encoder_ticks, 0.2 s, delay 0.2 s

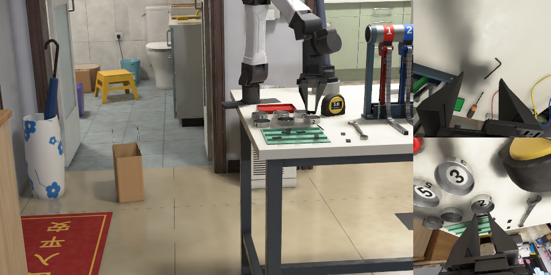R joints 22 3 121 36 106 36, 364 -202 40, 40 -13 -91, 29 96 -1, 23. L joints -16 2 100 77 90 -15, 291 377 132, 2 0 -100, -2 100 0, 75. Camera 1920 -837 457, -94 19 -29, 21 98 -3
2293,2080,3425,2463,3250,2455,23,1868,2073,3183,2925,3072,1883,75

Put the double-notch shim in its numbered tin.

2295,2099,3464,2401,3247,2457,20,1868,2073,3183,2925,3072,1883,75
